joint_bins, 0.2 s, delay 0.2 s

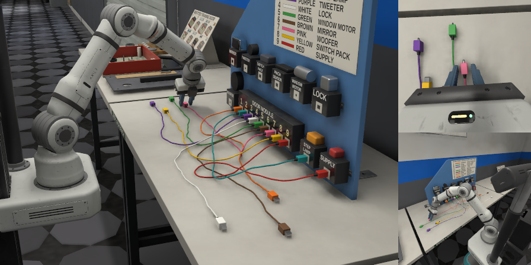R joints -25 35 90 39 50 -93, 581 366 21, -3 52 -85, 100 7 0, 30. Torso joints 365. Base. Camera 36 -1516 604, 29 90 -34, 95 -31 -1

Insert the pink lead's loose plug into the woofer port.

128 128 128 128 128 128 69 128 128 128 128
